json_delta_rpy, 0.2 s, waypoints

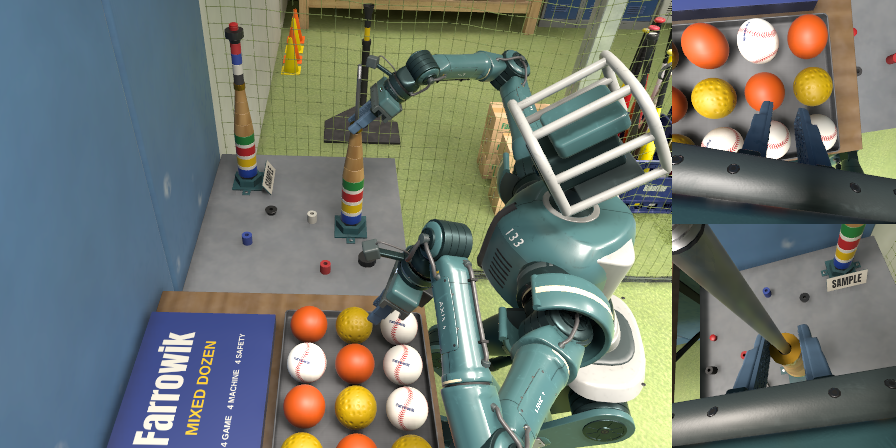R 487 -275 334, 69 14 -71, 20 -98 0, 30. L 345 249 295, 42 -5 -91, -13 -99 0, 24. Base. Camera 305 870 1030, 14 -74 -66, -98 -21 2

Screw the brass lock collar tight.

{"right": {"position": {"x": -0.3, "y": -1.7, "z": -2.0}, "rotation": {"roll": 0.0, "pitch": 0.0, "yaw": -25.5}, "grip": 0.23}, "left": {"position": {"x": 0.1, "y": 0.1, "z": -0.2}}, "base": {"forward": -0.2, "left": -0.1, "turn_left": 0.0}}
